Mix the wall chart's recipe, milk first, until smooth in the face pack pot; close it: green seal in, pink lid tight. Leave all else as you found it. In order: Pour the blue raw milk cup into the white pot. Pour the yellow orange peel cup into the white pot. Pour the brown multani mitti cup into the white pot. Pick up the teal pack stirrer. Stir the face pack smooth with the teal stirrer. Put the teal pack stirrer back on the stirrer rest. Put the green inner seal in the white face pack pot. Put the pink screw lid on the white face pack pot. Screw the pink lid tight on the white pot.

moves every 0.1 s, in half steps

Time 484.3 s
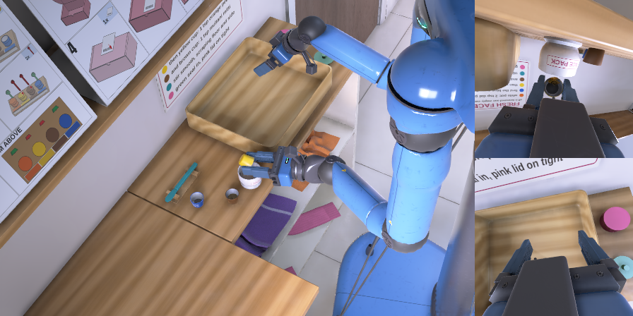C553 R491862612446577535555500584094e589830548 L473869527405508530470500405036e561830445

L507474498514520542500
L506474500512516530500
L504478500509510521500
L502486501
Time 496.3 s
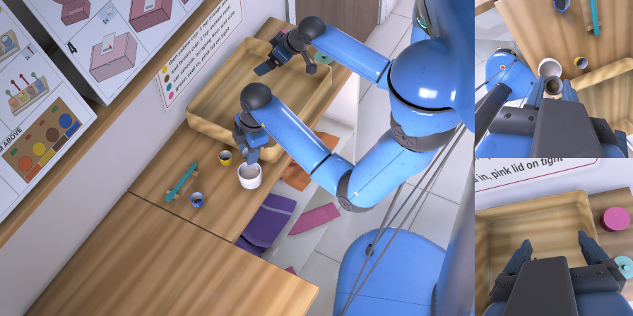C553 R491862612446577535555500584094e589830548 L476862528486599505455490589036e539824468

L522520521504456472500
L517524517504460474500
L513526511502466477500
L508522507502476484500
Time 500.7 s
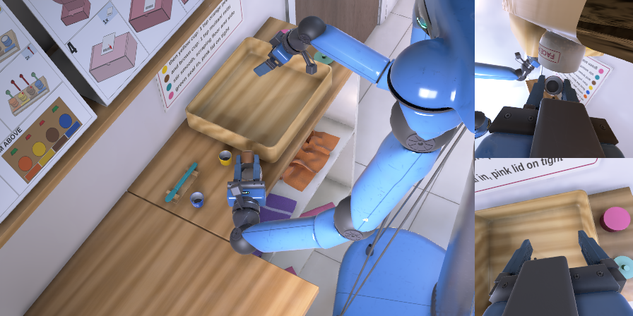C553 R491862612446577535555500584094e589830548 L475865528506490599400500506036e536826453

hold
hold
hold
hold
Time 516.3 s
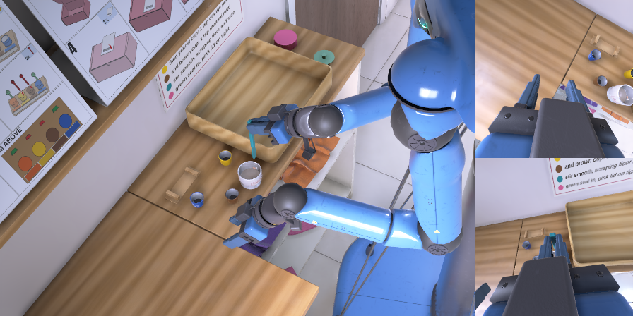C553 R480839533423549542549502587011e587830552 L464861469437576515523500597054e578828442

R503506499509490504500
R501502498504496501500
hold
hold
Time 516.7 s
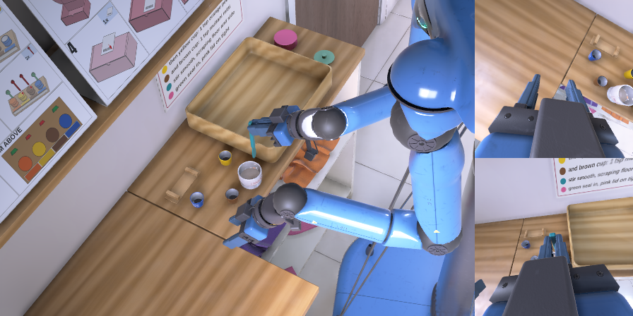C553 R480839532422547541546500589011e589829554 L464861469437576515523500597054e578828442

hold
hold
hold
hold
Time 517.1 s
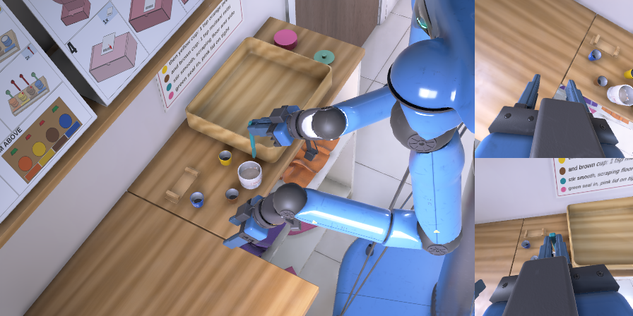C553 R480839532422547541546500589011e589829554 L464861469437576515523500597054e578828442

R500500500
hold
hold
hold
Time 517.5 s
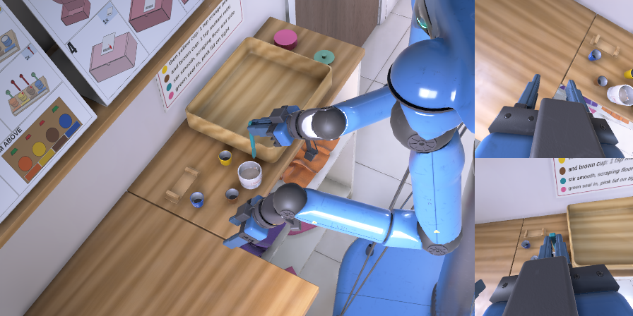C553 R480840532422547541546500589011e589829554 L464861469437576515523500597054e578828442

hold
hold
hold
hold
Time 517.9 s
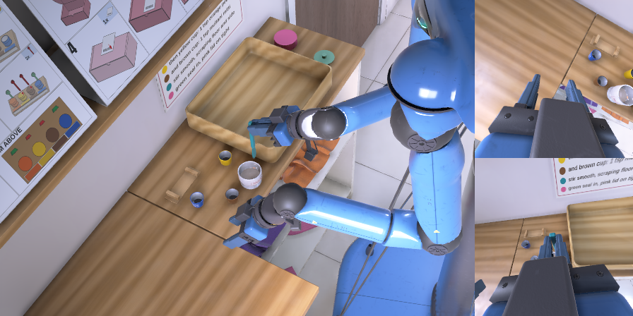C553 R480840532422547541546500589011e589829554 L464861469437576515523500597054e578828442

hold
hold
hold
hold
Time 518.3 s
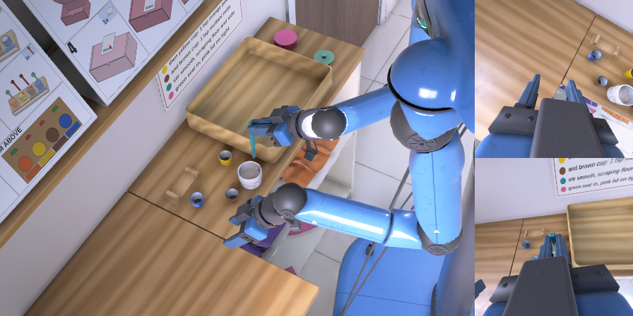C553 R480840532422547541546500589011e589829554 L464861469437576515523500597054e578828442

hold
hold
hold
hold
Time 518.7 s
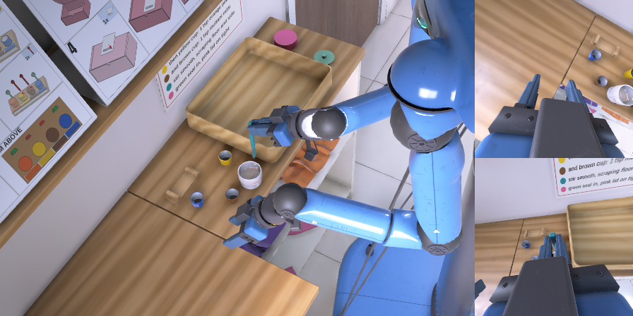C553 R480840532422547541546500589011e589829554 L464861469437576515523500597054e578828442

hold
hold
hold
hold
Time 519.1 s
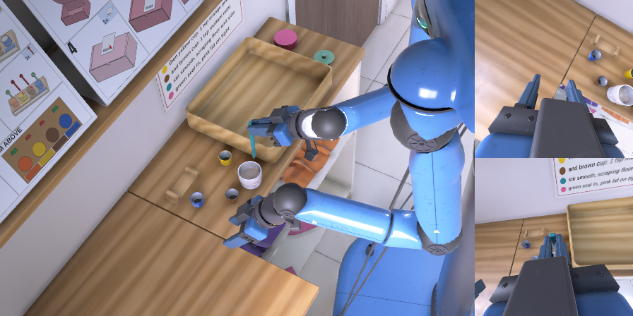C553 R480840532422547541546500589011e589829554 L464861469437576515523500597054e578828442

hold
hold
hold
hold
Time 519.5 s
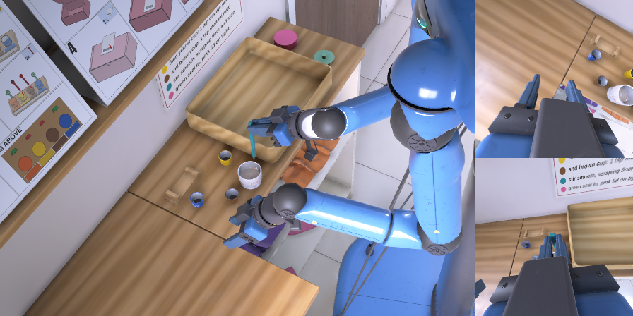C553 R480840532422547541546500589011e589829554 L464861469437576515523500597054e578828442

hold
hold
hold
hold
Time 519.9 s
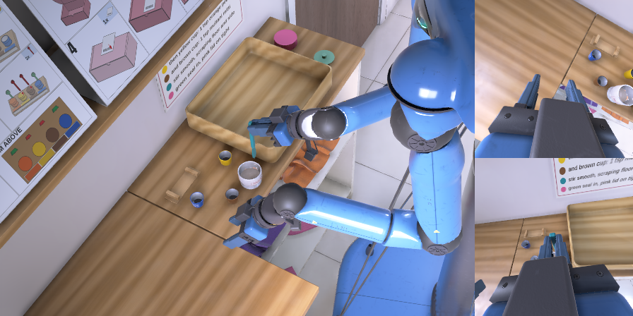C553 R480840532422547541546500589011e589829554 L464861469437576515523500597054e578828442

hold
hold
hold
hold
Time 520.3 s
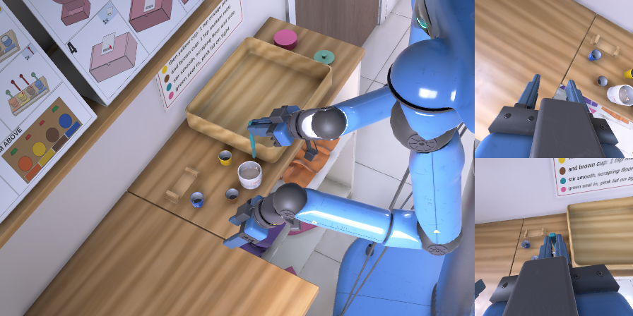C553 R480840532422547541546500589011e589829554 L464861469437576515523500597054e578828442

hold
hold
hold
hold
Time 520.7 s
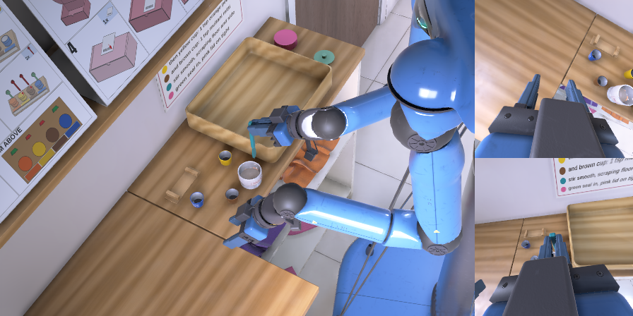C553 R480840532422547541546500589011e589829554 L464861469437576515523500597054e578828442

hold
hold
hold
hold
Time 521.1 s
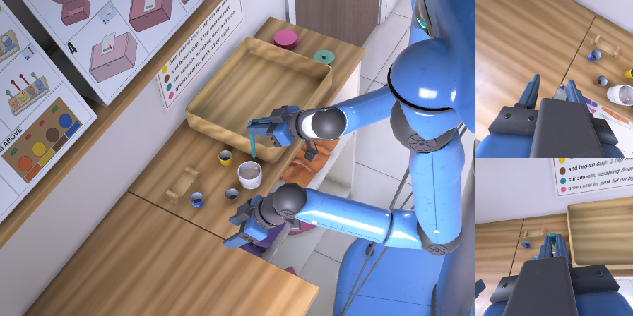C553 R480840532422547541546500589011e589829554 L464861469437576515523500597054e578828442

hold
hold
hold
hold
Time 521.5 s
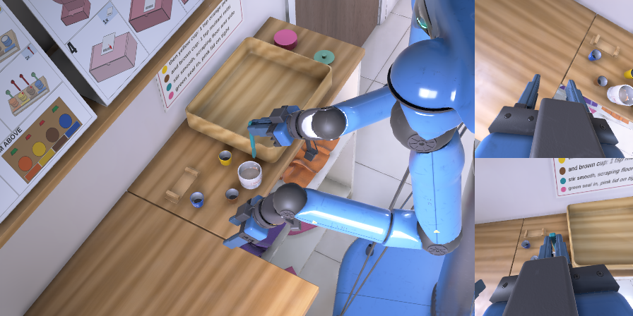C553 R480840532422547541546500589011e589829554 L464861469437576515523500597054e578828442

hold
hold
hold
hold
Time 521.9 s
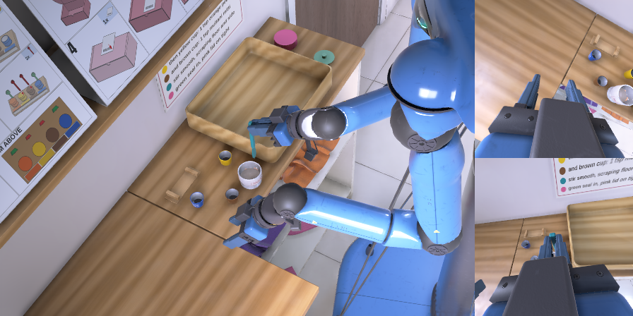C553 R480840532422547541546500589011e589829554 L464861469437576515523500597054e578828442

hold
hold
hold
hold
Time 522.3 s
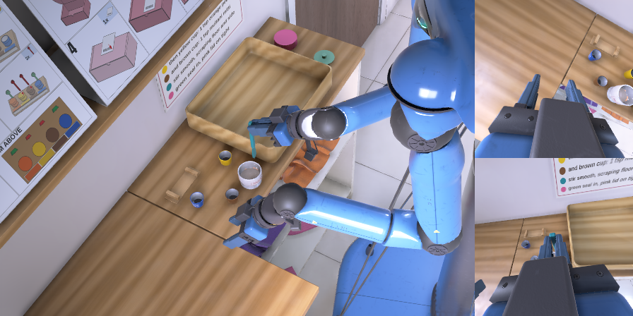C553 R480840532422547541546500589011e589829554 L464861469437576515523500597054e578828442

hold
hold
hold
hold
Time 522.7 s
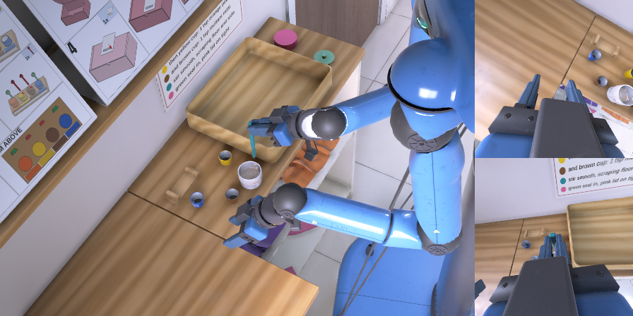C553 R480840532422547541546500589011e589829554 L464861469437576515523500597054e578828442

hold
hold
hold
hold
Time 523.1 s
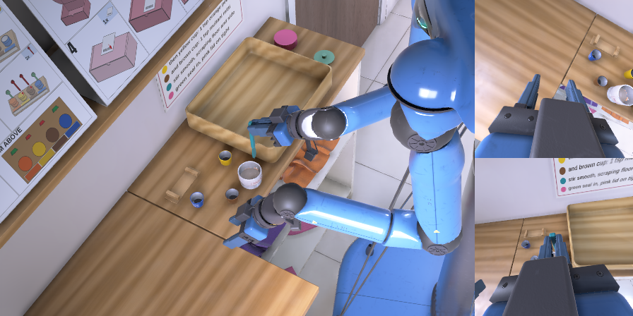C553 R480840532422547541546500589011e589829554 L464861469437576515523500597054e578828442

hold
hold
hold
hold
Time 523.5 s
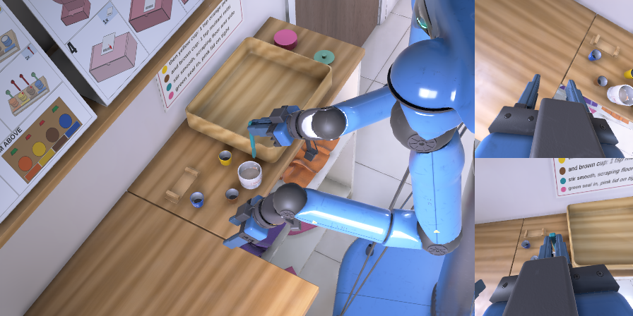C553 R480840532422547541546500589011e589829554 L464861469437576515523500597054e578828442

hold
hold
hold
hold
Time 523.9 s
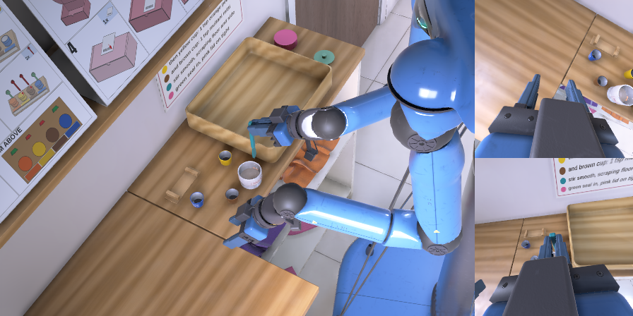C553 R480840532422547541546500589011e589829554 L464861469437576515523500597054e578828442

hold
hold
hold
hold
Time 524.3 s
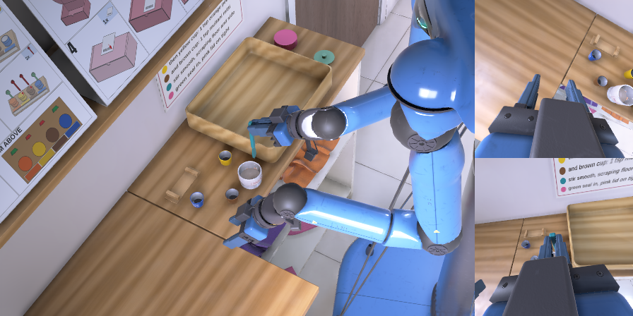C553 R480840532422547541546500589011e589829554 L464861469437576515523500597054e578828442

hold
hold
hold
hold
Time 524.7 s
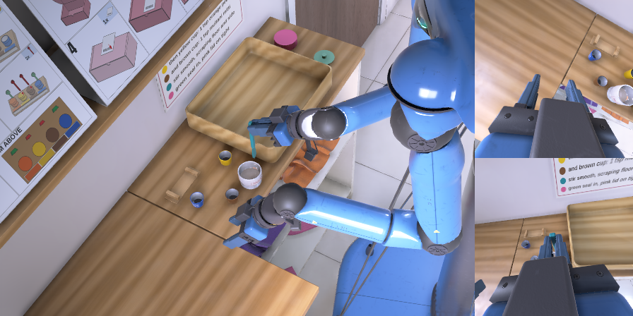C553 R480840532422547541546500589011e589829554 L464861469437576515523500597054e578828442

hold
hold
R493502489
R485506477
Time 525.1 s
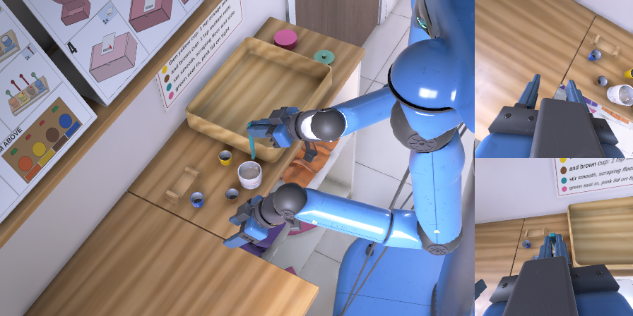C553 R479840531422547541546500589011e589830553 L464861469437576515523500597054e578828442

R481518471
R481534471
R490548481
R497554492
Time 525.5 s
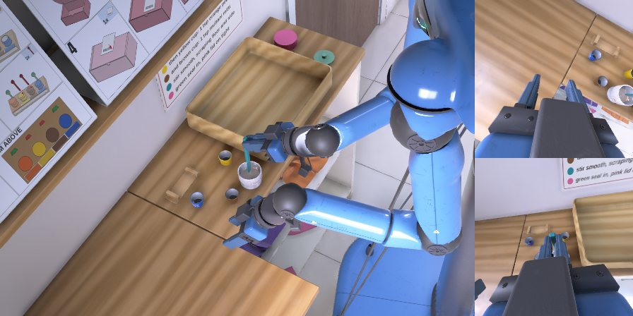C553 R476848526422547541547500588011e585830550 L464861469437576515523500597054e578828442

R497546497
R493528495
R501512492
R512504492
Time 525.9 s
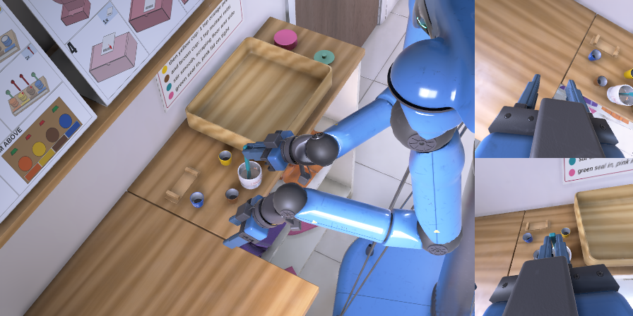C553 R476854524422547541546500589011e584830550 L464861469437576515523500597054e578828442

R517502500
R517502511
R508502518
R494500521
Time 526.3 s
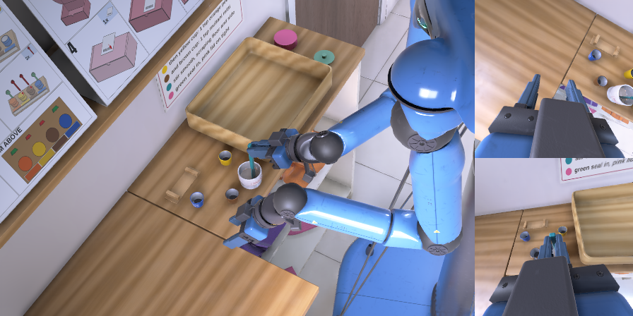C553 R478854526422547541546500589011e587830552 L464861469437576515523500597054e578828442

R479502516
R473502505
R476500489
R487500478
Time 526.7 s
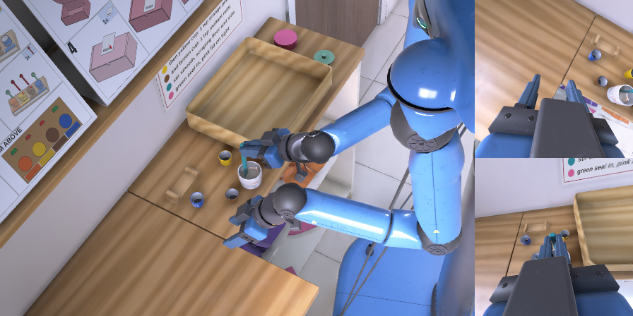C553 R473855527422547541546500589011e584830550 L464861469437576515523500597054e578828442

R506500472
R521498474
R532498489
R534500506
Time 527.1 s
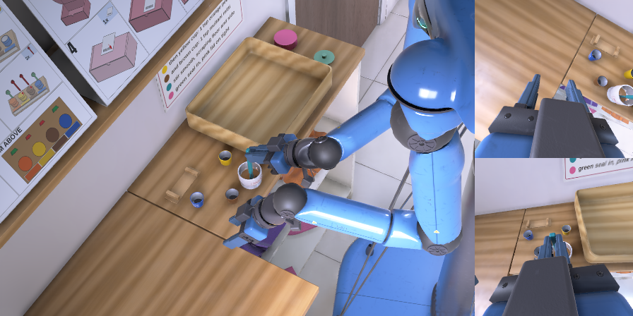C553 R478855523422547541546500589011e584830550 L464861469437576515523500597054e578828442

R521500523
R504500534
R483500534
R465500523
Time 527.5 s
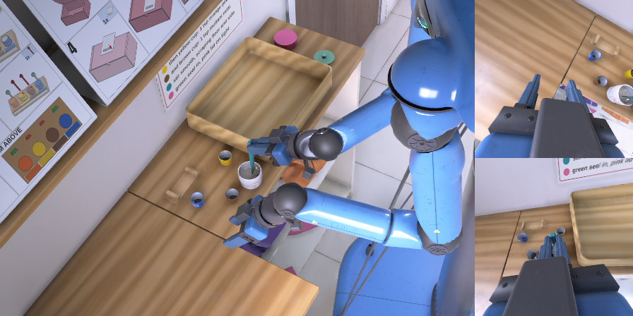C553 R478855529422547541546500589011e588830553 L464861469437576515523500597054e578828442

R460498500
R465498478
R488498463
R513500460
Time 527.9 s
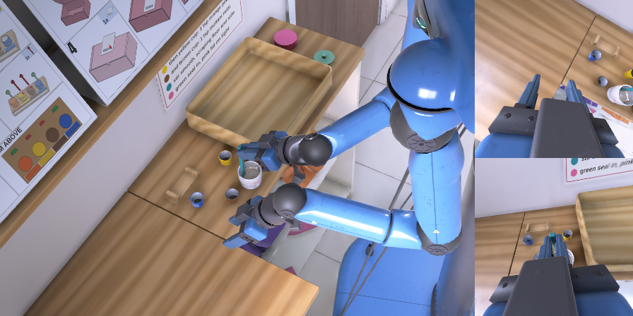C553 R472855525422547541546500589011e582830549 L464861469437576515523500597054e578828442

R534500472
R544498491
R537498514
R522500532
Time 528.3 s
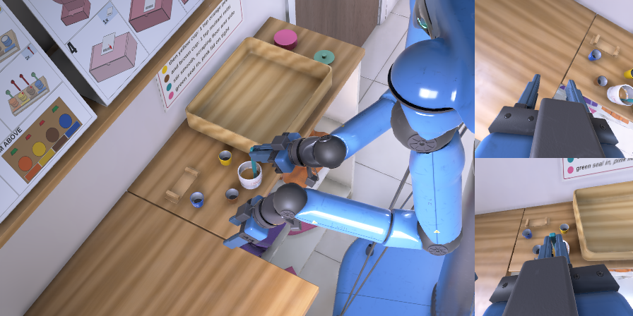C553 R480854523422547541546500589011e586830552 L464861469437576515523500597054e578828442

R498500538
R476500536
R462500516
R460500493
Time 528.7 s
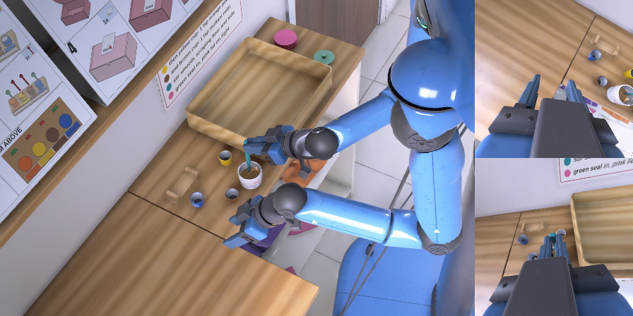C553 R475855529422547541546500589011e587830552 L464861469437576515523500597054e578828442

R475500476
R496498466 L500500500
R515500472
R528500483
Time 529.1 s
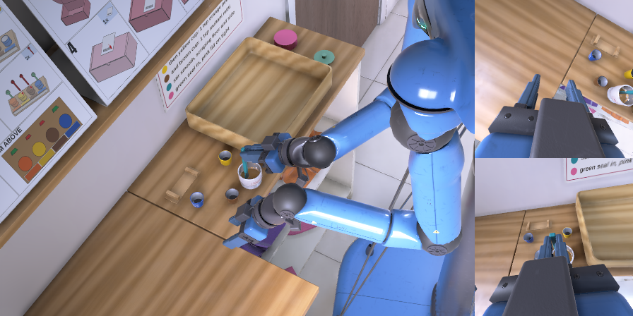C553 R475855523422547541546500589011e583830549 L464861469437576515523500597054e578828442

R528500500
R518500513
R501504515
R488508510
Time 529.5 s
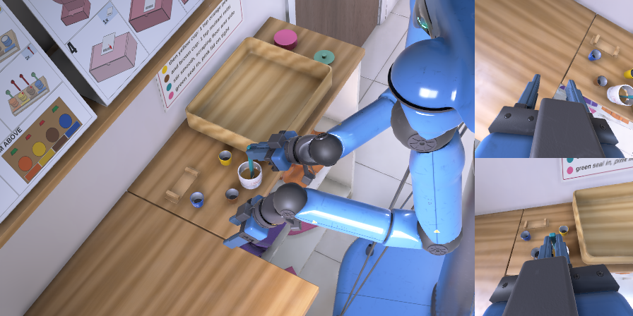C553 R477855526422547541546500589011e586830551 L464861469437576515523500597054e578828442

R488508504
R496508500
hold
hold
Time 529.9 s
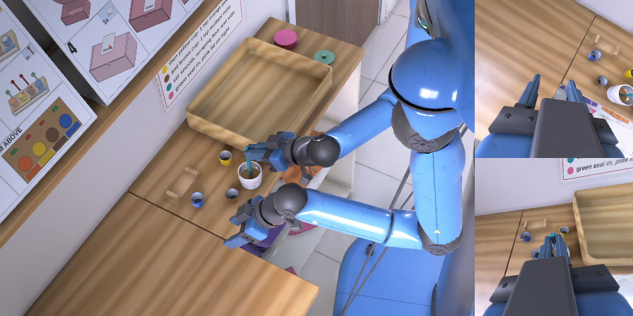C553 R476856526422546541546500589011e585830551 L464861469437576515523500597054e578828442

hold
hold
hold
hold
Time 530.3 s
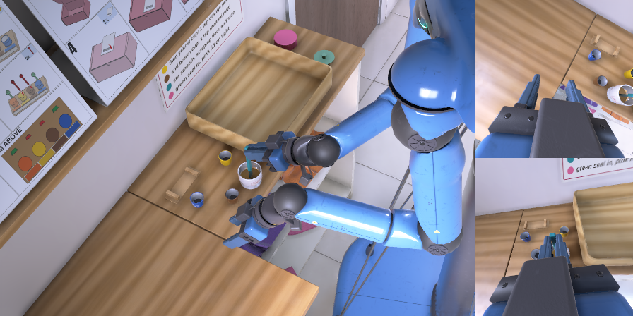C553 R476856526422547541546500589011e585830551 L464861469437576515523500597054e578828442

hold
hold
hold
R499502502
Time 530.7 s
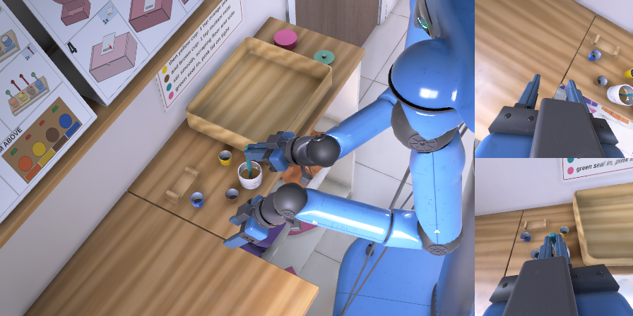C553 R476856526422546541546500589011e585830551 L464861469437576515523500597054e578828442

R499498502
R503496503
R504498506
R499500508
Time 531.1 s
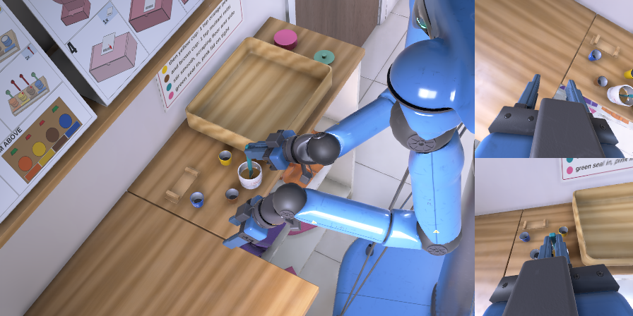C553 R477856527422547541546500589011e586830551 L464861469437576515523500597054e578828442

R491498507
R486498497
R487500489
R497500484
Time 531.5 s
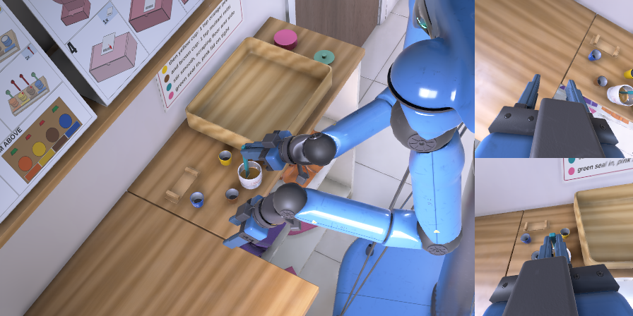C553 R474856526422547541546500589011e584830550 L464861469437576515523500597054e578828442

R509500482
R518498487
R525498497
R522500510
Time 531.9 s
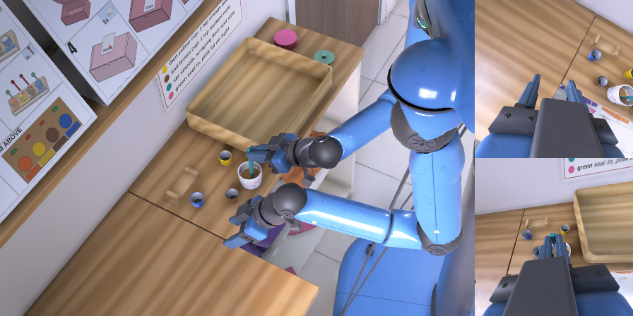C553 R478855524422547541546500589011e585830551 L464861469437576515523500597054e578828442

R510502523
R492500527
R478500524
R469500509
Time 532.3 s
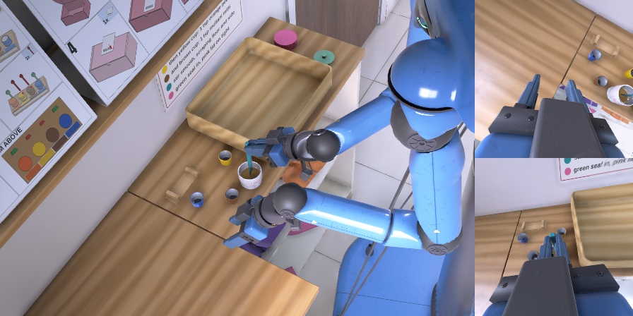C553 R477856529422547541546500589011e587830552 L464861469437576515523500597054e578828442

R469500492
R480498473
R499498463
R523498468
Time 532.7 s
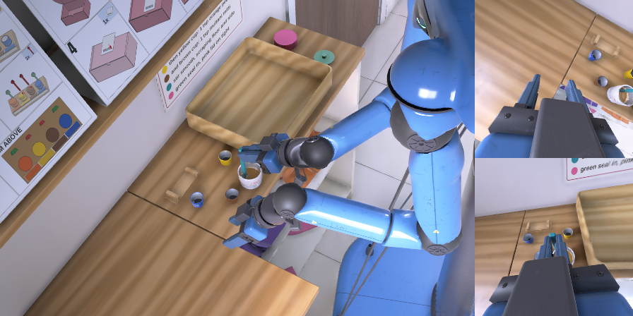C553 R473856523422547541546500589011e582830549 L464861469437576515523500597054e578828442

R539500481
R542500503
R532500523
R509500538
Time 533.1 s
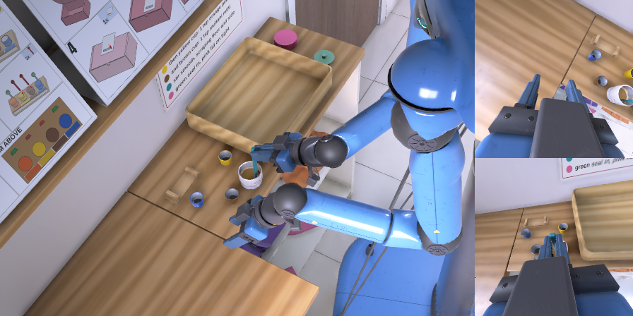C553 R481855525421547541546500589011e587830552 L464861469437576515523500597054e578828442

R484500543
R464500527
R455500506
R462500481
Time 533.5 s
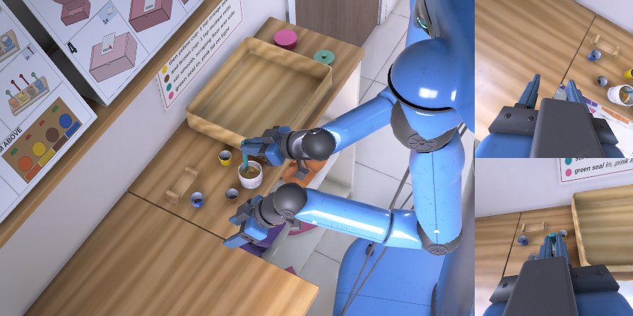C553 R473856529422547541546500589011e586830551 L464861469437576515523500597054e578828442

R479500464
R507498460
R531498465
R544498485
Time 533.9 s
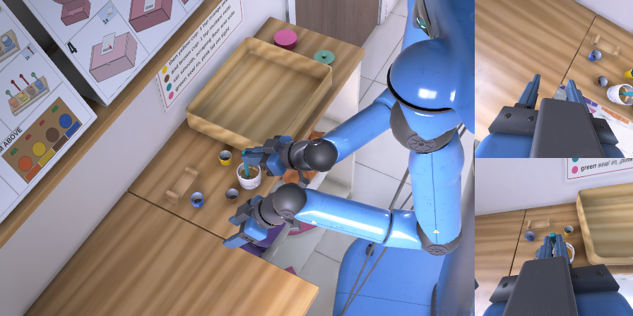C553 R476855522422547541546500589011e582830549 L464861469437576515523500597054e578828442

R547498507
R529498530
R505500543
R478500541
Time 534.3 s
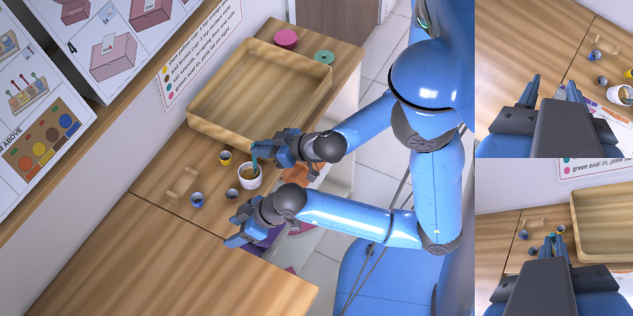C553 R480855527421547540546500589011e589830554 L464861469437576515523500597054e578828442

R458500527
R452498501
R461498479
R485498460
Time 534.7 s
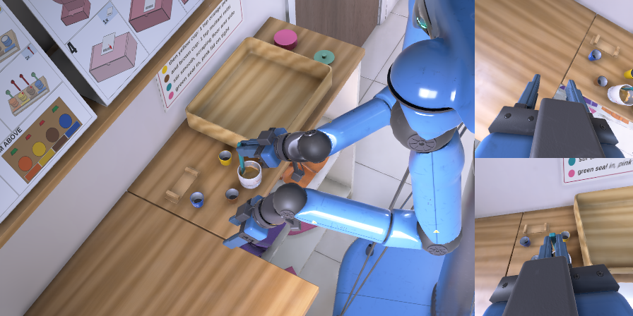C553 R471855527422547541547500588011e583830549 L464861469437576515523500597054e578828442

R511498453
R536498467
R550498487
R546498513
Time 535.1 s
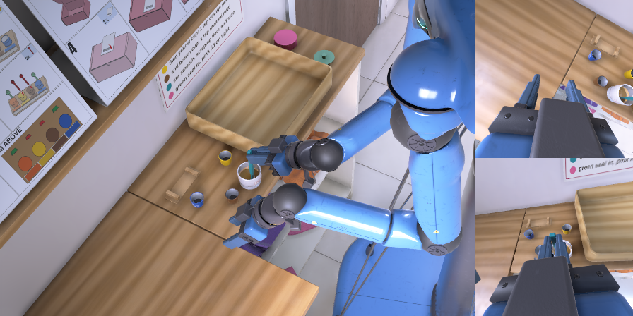C553 R479855522421546541546500589011e584830550 L464861469437576515523500597054e578828442

R528498534
R496498544
R474500539
R476500523
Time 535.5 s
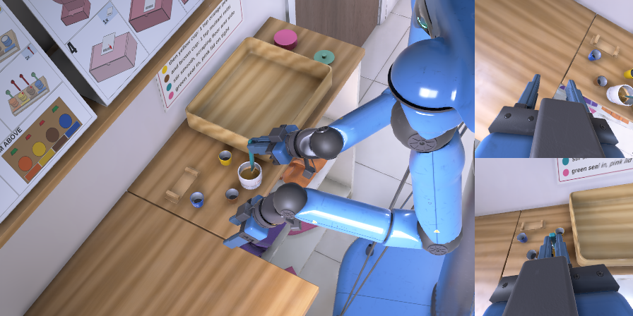C553 R478854530422547541546500589011e588830553 L464861469437576515523500597054e578828442

hold
hold
hold
hold
